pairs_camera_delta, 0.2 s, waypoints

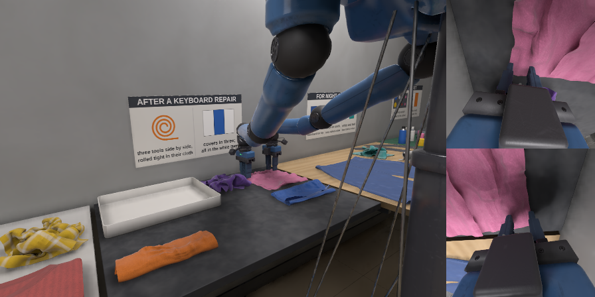R 264 104 1282, 4 98 18, -59 -12 80, 34. L 113 131 1178, 5 98 19, 53 14 -84, 32. Base. Camera 388, -4 -98 -20

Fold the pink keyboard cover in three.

R: position x=+0 y=+7 z=+1 rotation rx=+0.1 ry=+0.0 rz=+0.1 | L: position x=+1 y=+8 z=+1 rotation rx=+0.0 ry=+0.0 rz=+0.0
